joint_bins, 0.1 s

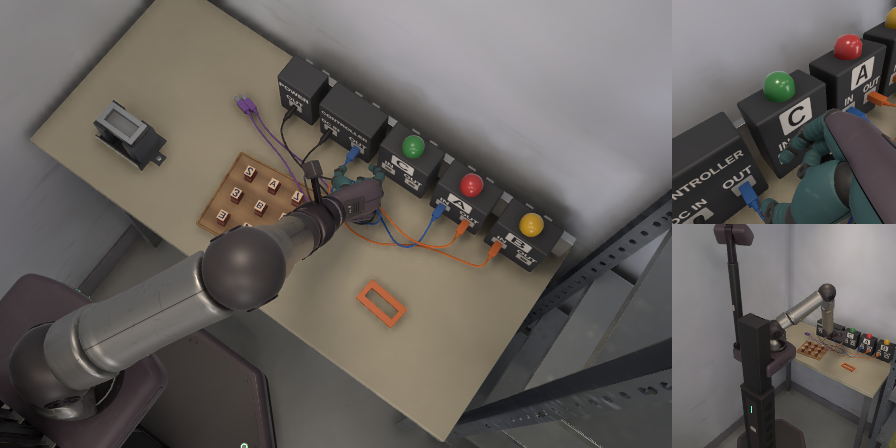R joints 36 57 19 107 -9 -35 46, 626 -125 103, 57 46 -68, 61 -79 -3, 24, tips 15 20 124, 15 74 125, 6 43 74, -10 40 66, -22 39 60. Torso joints 802. Camera 183 -386 1461, 24 16 -96, 58 -81 0

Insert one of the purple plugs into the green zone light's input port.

123 128 129 128 124 130 124 63 128 128 128 128 128 128 128 128 128 128 128 128 128 128 128 128
